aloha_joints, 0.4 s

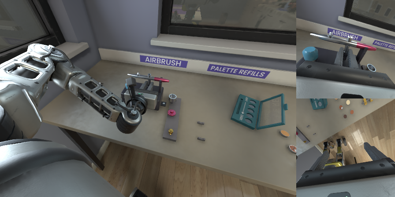R joints -8 131 34 108 -44 95 -144, 334 -282 315, 0 0 -100, 0 -100 0, 110. L joints 79 55 -121 134 -23 -99 -65, 454 247 96, 96 25 -11, 26 -97 2, 14. Torso joints 391. Base. Head 31 45. Camera 110 42 407, 61 37 -70, 52 -86 0
[1.381, 0.960, -2.110, 2.346, -0.407, -1.734, -1.134, 0.13, -0.138, 2.292, 0.596, 1.887, -0.769, 1.655, -2.511, 1.00, 0.391, 0.000, 0.000, 0.000, 0.544, 0.777]

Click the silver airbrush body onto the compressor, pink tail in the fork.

[1.357, 0.954, -2.109, 2.318, -0.388, -1.704, -1.113, 0.00, -0.148, 2.301, 0.598, 1.879, -0.767, 1.652, -2.513, 1.00, 0.390, 0.000, 0.000, 0.000, 0.544, 0.777]
